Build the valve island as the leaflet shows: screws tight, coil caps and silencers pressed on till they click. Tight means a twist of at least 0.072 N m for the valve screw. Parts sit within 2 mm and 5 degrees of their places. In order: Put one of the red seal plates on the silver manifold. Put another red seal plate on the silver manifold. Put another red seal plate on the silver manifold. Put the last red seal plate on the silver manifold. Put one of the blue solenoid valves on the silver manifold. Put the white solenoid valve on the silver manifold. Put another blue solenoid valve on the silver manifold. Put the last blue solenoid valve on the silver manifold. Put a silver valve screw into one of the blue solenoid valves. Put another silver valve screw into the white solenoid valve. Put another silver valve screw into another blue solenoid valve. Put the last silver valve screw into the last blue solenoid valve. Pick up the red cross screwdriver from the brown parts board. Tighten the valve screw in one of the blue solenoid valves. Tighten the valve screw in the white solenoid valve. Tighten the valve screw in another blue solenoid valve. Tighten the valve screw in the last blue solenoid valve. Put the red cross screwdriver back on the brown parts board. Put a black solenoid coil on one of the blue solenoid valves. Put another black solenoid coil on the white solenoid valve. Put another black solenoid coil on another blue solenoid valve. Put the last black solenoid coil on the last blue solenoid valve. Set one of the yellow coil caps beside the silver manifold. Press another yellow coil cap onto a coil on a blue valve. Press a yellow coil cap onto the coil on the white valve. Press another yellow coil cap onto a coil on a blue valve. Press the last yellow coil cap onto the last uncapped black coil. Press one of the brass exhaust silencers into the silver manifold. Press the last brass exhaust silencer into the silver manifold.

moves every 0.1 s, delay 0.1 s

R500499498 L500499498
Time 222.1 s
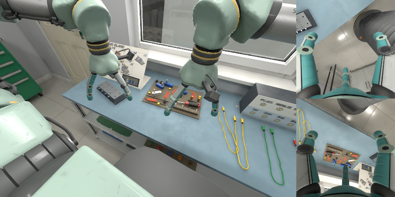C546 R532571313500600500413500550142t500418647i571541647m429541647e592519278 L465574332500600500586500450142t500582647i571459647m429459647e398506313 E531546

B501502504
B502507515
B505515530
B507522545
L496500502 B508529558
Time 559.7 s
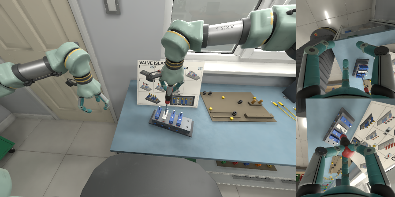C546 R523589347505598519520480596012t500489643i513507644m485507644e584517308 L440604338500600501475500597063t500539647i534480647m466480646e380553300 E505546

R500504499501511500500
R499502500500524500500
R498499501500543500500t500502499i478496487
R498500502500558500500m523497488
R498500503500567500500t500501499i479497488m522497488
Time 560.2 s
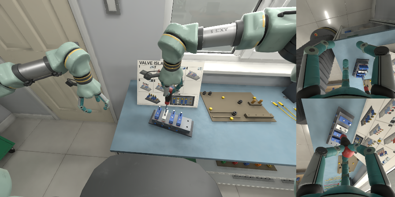C546 R523590347510598518545480587012t500489643i513507644m485507644e581518309 L440604338500600501475500597063t500539647i534480647m466480646e380553300 E505546

R499500504500569500500
R500500504500570501500
R502500504501570501500t500502499i477496486m523497487
R503500504501570500500t500503499i475494485m524496487
R504500503500570500500t500504498m525496486e495520508
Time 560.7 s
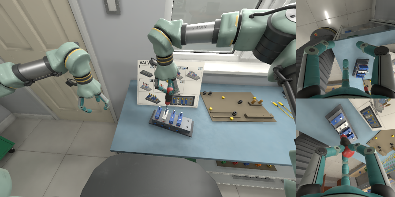C546 R522590349520598500598480502012t500489643i513507644m485507644e571521313 L440604338500600501475500597063t500539647i534480647m466480646e381553300 E505546

R504500502500570501500i476495485e502521507
R506499502500571501500t500503499i476496486
R507500501501571501500m524496487
R507500500501570500500t500502499
R507500498500569500500i477496486m523496487
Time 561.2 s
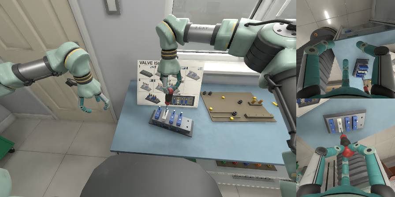C546 R523590350509598482545480413012t500489643i513507644m485508644e573528315 L440604338500600501475500597063t500539647i534480647m466480646e381553300 E505546

R506500497500568500500t500501499i478497487m522497488
R506500496500567500500
R505500496501565500500i477497487m523497488e528528496
R504500495501565500500t500503499i475495485m524496487e527539496
R504500494500566500500m524495486e523542496
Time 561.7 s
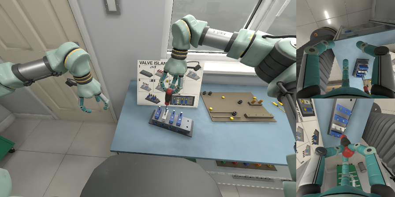C546 R525590349490598484445481418012t500489643i513507644m485508644e586537313 L440604338500600501475500597063t500539647i534480647m466480646e380553300 E505546

R503500494500567500500i476496485e519536495
R502500494500567500500m524496487e513528496
R500500494500563500500t500501499i477497486m523496487
R499500494500556500500i477497487m523497488
R499498496500541500500i478497487m522497488
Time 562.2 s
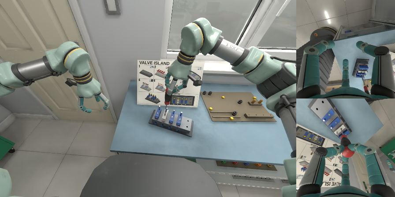C546 R525590348481598501402481505012t500489643i513507644m485508644e594552312 L440604338500600501475500597063t500539647i534480647m466480646e380553300 E505546

R500495497500523500500i477497486m523496487
R501493499500499500500t500503499i475495485m525495486
R502494500501477500500i474495484m525495485
R502496502500458500500i475496485m525495486
R502498503500444500500m524496486
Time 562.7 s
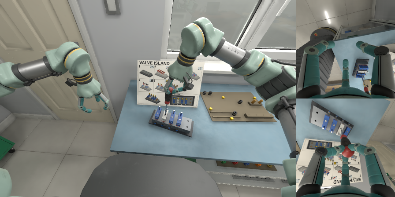C546 R525589347482598506407482531012t500489643i513507644m485508644e594552311 L440604338500600500475500597063t500539647i534480647m466480646e380553300 E505546

R501498504500437500500t500501499i476497486m523496487
R499499504500434501500i477497487m523497488
R498498503500433500500
R498498503501433500500i477496486m524496487
R497498502501432500500t500503499i475495485m525495486
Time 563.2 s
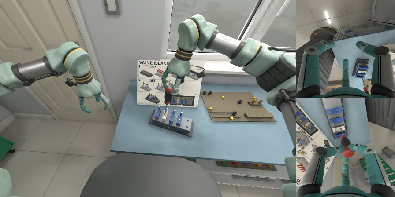C546 R525589349484598490415481450012t500489643i513507644m485508644e589543313 L440604338500600501475500597063t500539647i534480647m466480646e380553300 E505546

R496498501501431500500
R496498500500430500500
R496498499500430500500t500502499i476496485m524496486
R496499498500430500500t500501499i476497486m524497487
R496498497500430500500i477497487
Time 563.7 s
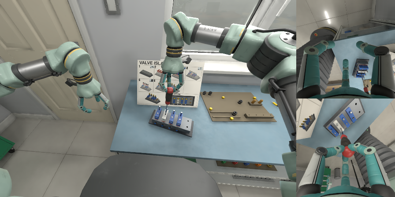C546 R524589350503598481515481403012t500489643i513507644m485508644e576532315 L440604337500600501475500597063t500539647i534480647m466480646e380553300 E505546

R497498496500429500500m523497488
R497498495500429500500i476496486m524496487
R498499494500429500500t500503499i475495485m525495486
R499499493500430500500m525495485e504491496
R500499493500430500500i475496485m525496486e511493495
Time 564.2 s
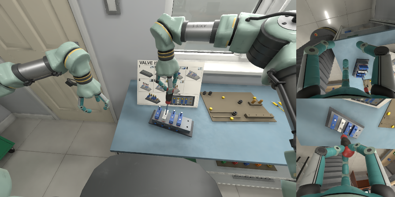C546 R523589349518598492590481460012t500489642i513507644m485508644e571523314 L440604337500600501475500597063t500539647i534480647m466480646e381553300 E505546

R501498493500430500500t500502499e516494494
R503498494500430500500t500501500i476497486m524497487
R504498494500430500500
R504498495500434500500i477497487m523497488
R504499496499446500500i478497488
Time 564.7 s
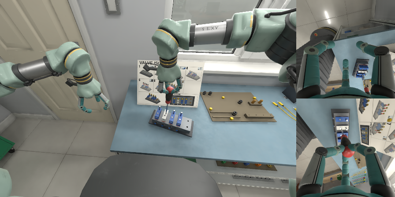C546 R523589347514598514568481571012t500489643i513507644m485508644e579520310 L440604338500600501475500597063t500539647i534480647m466480646e380553300 E505546

R503499497499462500500t500500499m522498488
R502499498500480500500i479497489m522498489
R501498499500492500500m521498489
Rt500502499i476495485m526495485
Rt500504498i474494483m528493482
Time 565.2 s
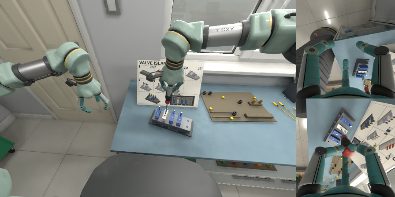C546 R523589347504598519520481596013t500489643i513507644m485508644e585519308 L440604338500600501475500597063t500539647i534480647m466480646e380553300 E505546

Rm527494483
Ri475495485m525495485
Rt500503499
R502498499
R503496501499500502500
R504495502498500502500t500502499i475496485m525496486
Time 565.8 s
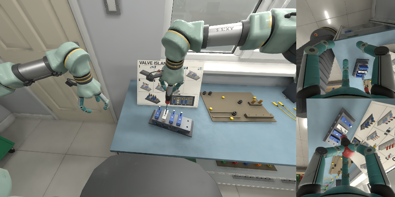C546 R523589347504598518520481596012t500490642i513507644m485508644e585519308 L440604338500600501475500597063t500539647i534480647m466480646e380553300 E505546

R502496499t500501499m524496486
R500498496t500501500i476496486m524496487
hold
hold
Ri477497486m523497487
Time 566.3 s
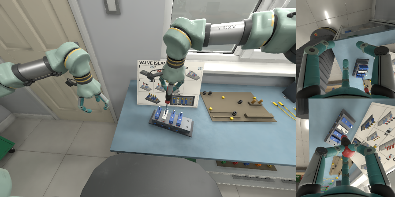C546 R523588347503599516520484597012t500489643i513507644m485508644e585519308 L440604338500600501475500597063t500539647i534480647m466480646e380553300 E505546

Rt500500499i477497487m523497488
Ri478497488m522497488
hold
Rt500502499i475495484m526495484
Rt500503499i473494483m528494483
Ri474495484m526495484
R501499498500500501500m526495485
R501500498m525495485
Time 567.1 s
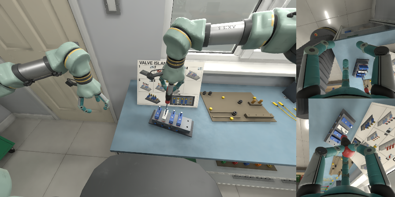C546 R523588347503599516520484596012t500490642i513507644m485508644e585519308 L440604338500600501475500597063t500539647i534480647m466480646e380553300 E505546

R501502498i475496485
R501505499m525496486
R501506499501503500500t500501500
R500504499501513500500
R499501499500527500500m524496486
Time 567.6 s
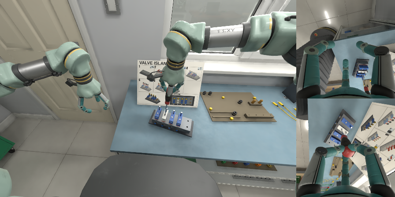C546 R523590347502599517523483596012t500489643i513507644m485508644e586521308 L440604338500600501475500597063t500539647i534480647m466480646e380553300 E505546

R498499500500546501500i476497486m524496487
R497499502500560501500i477497487
R498499503500568500500t499500500m523497488
R498500503500570500500i478497487
R500500503500571500500m522497488e481513510
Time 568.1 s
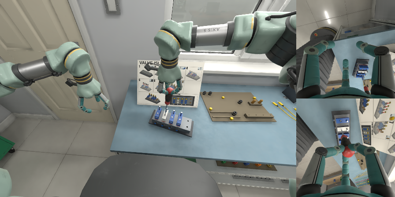C546 R522590348513599509585484550012t500489643i513507644m485508644e579521311 L440604338500600501475500597063t500539647i534480647m466480646e380553300 E505546

R501500503501570500500i478497488
R503500504500570500500
R503499503500570500500
R504499503500570500500
R505500502501570500500
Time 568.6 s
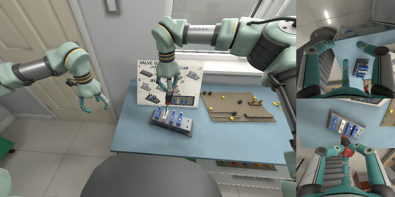C546 R523590349515599492582483446012t500489643i513507644m485508644e573526314 L440604338500600501475500597063t500539647i534480647m466480646e381553300 E505546

R506499501501570500500
R506500500501571500500
R506500499500571500500e519523500
R506500498500571500500e522526499
R506500496500570500500e523526498
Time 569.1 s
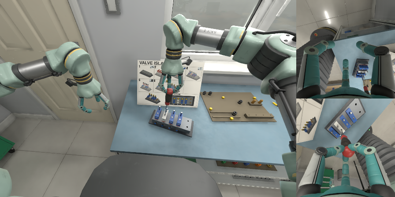C546 R524590350500599483487484402012t500489643i514507644m485508644e578534315 L440604338500600501475500597063t500539647i534480647m466480646e380553300 E505546

R506500496500570500500e524526496
R505500495500569500500e523526495
R504500494500568500500
R502500493500567500500
R501500494500566500500
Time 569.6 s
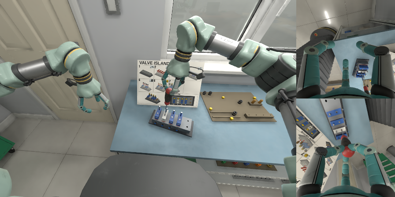C546 R526590348486599493407484466012t500489643i514507644m485508644e590545313 L440604338500600501475500597063t500539647i534480647m466480646e380553300 E505546

R500500494500560501500
R499499495500550501500i477497487m522496488
R499496496500531500500
R500494498500512500500
R501493500500487500500
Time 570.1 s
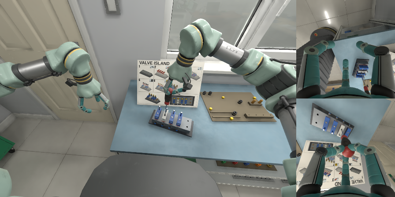C546 R525590347484599505410484540012t500489643i513507644m485508644e594552312 L440604338500600501475500597063t500539647i534480647m466480646e380553300 E505546

R501495501500468500500
R502497502500450500500
R501498503500440500500
R500499504500435500500
R499498503500433500500
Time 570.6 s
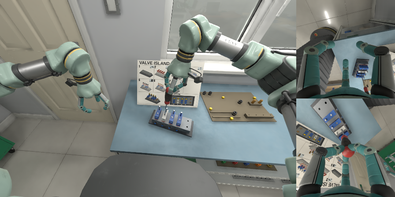C546 R525589348484599494404484479012t500489643i513507644m485508644e592546312 L440604338500600501475500597063t500539647i534480647m466480646e380553300 E505546

R498498503501433500500
R497498502501433500500
R496498501501432500500e473483506
R496498500500431500500e472482505
R496499499500430500500
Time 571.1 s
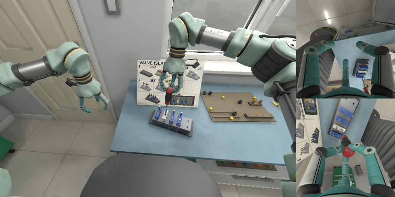C546 R524589350497599484471484406012t500489643i513507644m485508644e582536314 L440604337500600501475500597063t500539647i534480647m466480646e380553300 E505546

R496498498500429500500
R496498497501429500500
R496498496500429500500
R498499495500430500500
R498499494500430500500m521496488
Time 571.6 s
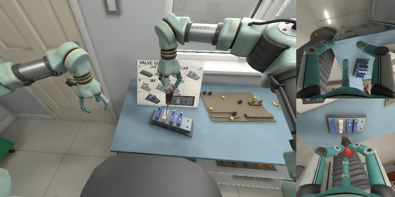C546 R523589349513599490572483432012t500489643i513507644m485508644e573527314 L440604337500600501475500597063t500539647i534480647m466480646e380553300 E505546

R499499494500430500500
R500498494500430500500t500501499e508492495
R502498494500430500500e514496495
R503498494500430500500m522495487
R504498494500430500500t500502499i476497486m525493485
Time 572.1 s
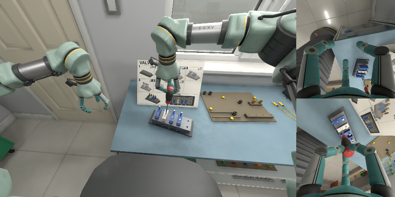C546 R522589348515599508593483534012t500489643i513507644m485508644e576522312 L440604338500600500475500597063t500539647i534480647m466480646e381553300 E505546

R504498494500430500500t500503499i475496485m527492483
R504499495500439500500m526493484
R504499497500453500500m524494486
R503499498500472500500t500502499i475497486m523495487
R501498499500487500500t500501499i476497486
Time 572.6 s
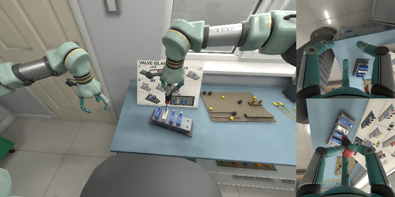C546 R523589347504599516532483593012t500490643i513507644m485508644e585520309 L440604338500600501475500597063t500539647i534480647m466480646e380553300 E505546

Ri476497487m523496488
Rt500501500i477497487m522496488
R501499498500500500500t500502499i476497486m524494486
hold
Rm523495487
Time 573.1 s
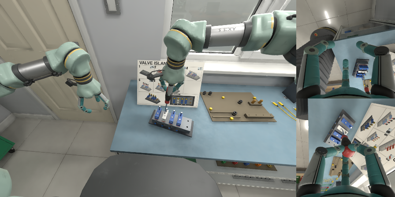C546 R523589346502599517521483596012t500489643i513507644m485508644e586520308 L440604338500600501475500597063t500539647i534480647m466480646e380553300 E505546

Rt500501500
R501499498499500500500
R501499497498500499500
Ri477497487m522496488
hold
Rt500500499i478498488
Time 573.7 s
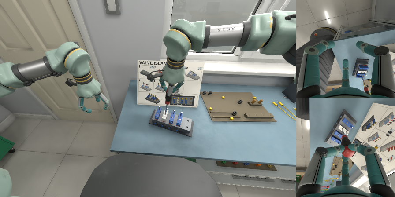C546 R523589346503599515520485597012t500489643i513507644m485508644e586520308 L440604338500600501475500597063t500539647i534480647m466480646e380553300 E505546

Rm521497489
hold
Rt500502499i476496486m526494484
Rt500504499i475495485m527493483
hold
Rt500503499m525494486
Rt500501499i476497486m523495487
R501498499m523496488
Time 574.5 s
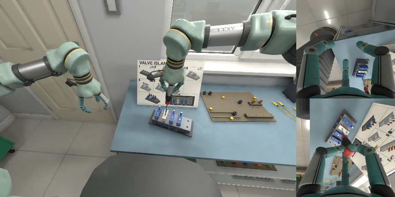C546 R523589346503599515520485597012t500490643i513507644m485508644e586520308 L440604338500600501475500597063t500539647i534480647m466480646e380553300 E505546

R501498500500500501500t500501500i477497487m522496488
R501500500m523495487
R501504499i476497486
R500504499500508500500i477497487m522496488
R499502499500519500500t500500499i478498488
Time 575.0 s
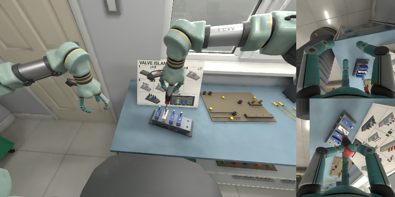C546 R523589346502599515520485597012t500489643i513507644m485508644e586521308 L440604338500600501475500597063t500539647i534480647m466480646e380553300 E505546

R498502500499537500500m521497489
R498502501499554500500
R498502503499566500500t500502500i477496487m525494486
R498502503500570500500t500503499i475495485m526493484
R499502504500571500500m525494485
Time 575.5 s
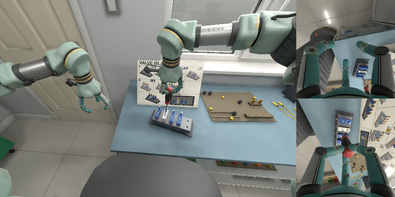C546 R522590347510599511572486568012t500489643i513507644m485508644e580521311 L440604338500600501475500597063t500539647i534480647m466480646e380553301 E505546

R501502503500571500500i475496486m524495487
R502502504500572501500t500501499i476497486e490516508
R503502503500572501500m523496487e494519508
R504502503500571500500t500501500i476497487
R506502502500571500500t500502499i475496485m524495486
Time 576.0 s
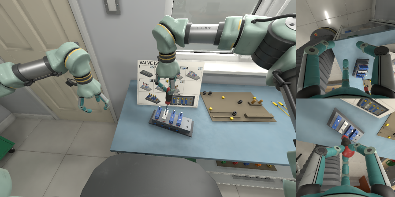C546 R522589349514599496593486465012t500489642i513507644m485508644e574525314 L440604338500600501475500597063t500539647i534480647m466480646e381553301 E505546

R506502501500571500500
R507502500500571500500
R507502499500571500500
R507502498500571500500e520525500
R506502497500572500500
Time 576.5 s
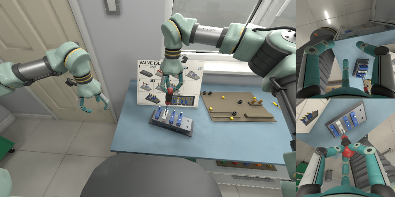C546 R524589350503599486511486402012t500489642i513507644m485508644e578532315 L440604338500600501475500597063t500539647i534480647m466480646e381553300 E505546

R506502496500571500500
R505502495500571500500
R504502494500569500500i475497485
R503502493500568500500
R502502493500568500500
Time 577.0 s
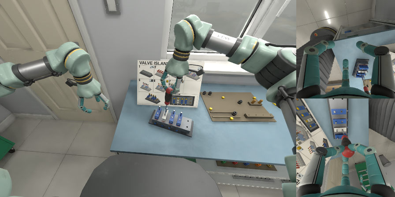C546 R525590349489599491417486446012t500489642i513507644m485508644e589542313 L440604338500600501475500597063t500539647i534480647m466480646e380553300 E505546

R501502493500564500500i474497485
R500502494500557500500t500510494i480489487m520489487
R500502495500542500500
R500502497500524500500
Rm521490487
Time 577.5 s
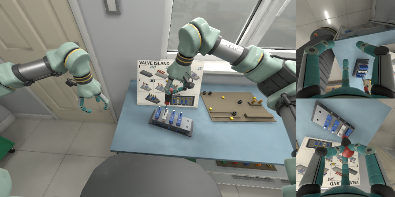C546 R525590347486599504407485534011t500490642i513507644m485507644e593550312 L440604338500600501475500597063t500539647i534480647m466480646e380553300 E505546

R501502498499502500500
hold
hold
R502500498
R502498498500497499500
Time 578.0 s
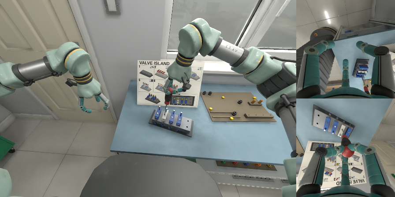C546 R525590347486599505410485541011t500490642i513507644m485507644e593550312 L440604338500600501475500597063t500539647i534480647m466480646e380553300 E505546

R503497499500484499500
R502498500500467499500e497494501
R502498503500451500500
R501498504500440500500
R500498505500435500500
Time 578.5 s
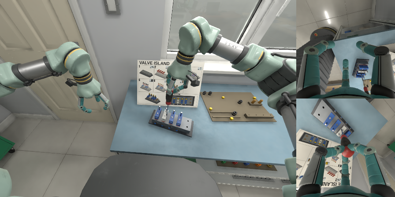C546 R526590348486599499401486499011t500490642i513506644m485507644e593548312 L440604338500600501475500597063t500539647i534480647m466480646e380553300 E505546

R499498504500433500500
R498498504500432500500i479491487m521491487
R497498503501431500500
R496498502501430500500
R495498501501429500500
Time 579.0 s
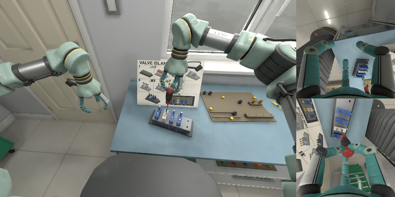C546 R525589350494599487453485413011t500490642i513506644m485507644e585538314 L440604337500600501475500597063t500539647i534480647m466480646e380553300 E505546

R494498500500429500500
R494498499500430500500
R495499497500430500500e482488501
R496498495501430500500
R497499494500429500500
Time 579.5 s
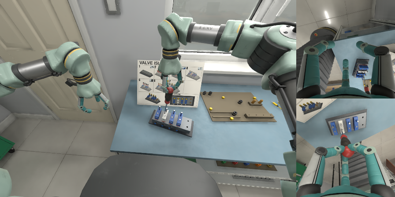C546 R523589350509599489557485419011t500490642i513506644m485507644e575529314 L440604337500600501475500597063t500539647i534480647m466480646e380553300 E505546

R497498494500429500500t500509495i478491486m522492487
R498499493500429500500
R499498492500430500500
R501498492500430500500
R503498493500430500500
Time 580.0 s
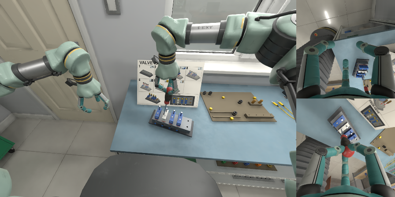C546 R522589348514599504598485515011t500490642i513506644m485507644e575523313 L440604338500600501475500597063t500539647i534480647m466480646e381553300 E505546

R504499493500430500500
R505499494500431500500
R505498495500441500500e519503495
R504498496500455500500
R503499497500473500500
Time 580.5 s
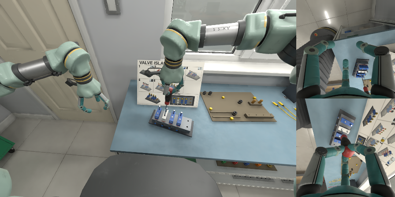C546 R523589346504599514537485592011t500490642i513506644m485507644e583520309 L440604338500600501475500597063t500539647i534480647m466480646e380553300 E505546

hold
R501499499
hold
R501498499500500500500i478492486m523493487
hold
hold
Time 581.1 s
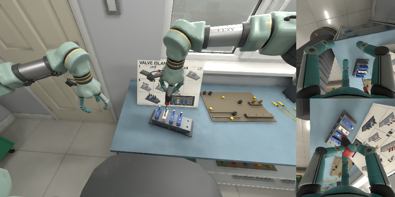C546 R523589346502599514521486597011t500490642i513506644m485507644e586521308 L440604338500600501475500597063t500539647i534480647m466480646e380553300 E505546

R501498499502500500500i477492486
R501498499504500500500
R501498499
Rt500508496
R501498499
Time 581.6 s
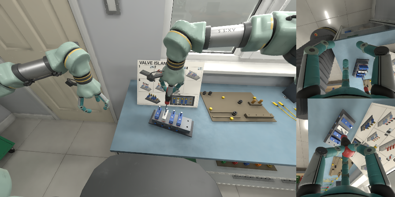C546 R523589346502598518521482596011t500490642i513507644m485507644e586521308 L440604338500600501475500597063t500539647i534480647m466480646e380553300 E505546

hold
Ri477492486
Rt500507496i478493486
Rm522493487
Ri478493487
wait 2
R502499499500500499500
R502500499499500499500t500506497
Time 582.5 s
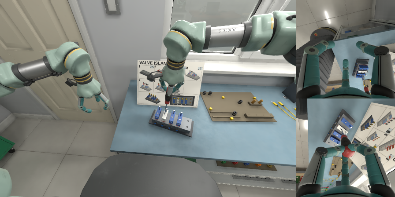C546 R523589346502598518521482596011t500490642i513507644m485507644e586520308 L440604338500600501475500597063t500539647i534480647m466480646e380553300 E505546

R502502499
R501504499499502500500
R500504499500511500500m522494487
R499503499500523500500i479493487m522494488
R499503500500538500500m521494488
